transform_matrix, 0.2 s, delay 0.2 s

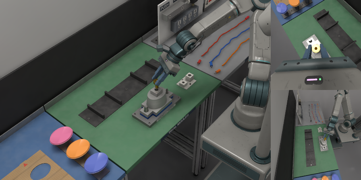R 439 179 180, 31 53 -79, 86 -51 0, 28. Base. Camera -370 1121 1307, 51 -51 -69, -74 -67 -6
matrix: 0.400 0.862 0.310 0.439 0.684 -0.506 0.525 0.179 0.610 0.002 -0.792 0.180; gripper: 0.028
base: 0.000 0.000 0.000

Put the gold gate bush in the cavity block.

matrix: 0.396 0.862 0.316 0.440 0.678 -0.507 0.533 0.182 0.620 0.004 -0.785 0.173; gripper: 0.000
